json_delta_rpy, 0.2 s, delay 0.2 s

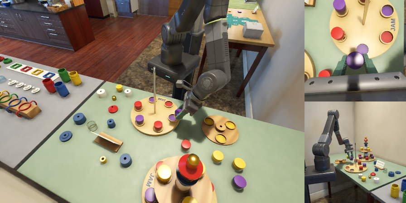R 400 298 100, 19 -37 -91, -90 -44 -1, 40. Base. Camera 799 498 626, -51 -48 -72, -66 75 -3

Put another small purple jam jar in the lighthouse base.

{"arm": {"position": {"x": -1.7, "y": -7.6, "z": -8.0}, "rotation": {"roll": 0.1, "pitch": -0.1, "yaw": -1.3}, "grip": 0.27}}
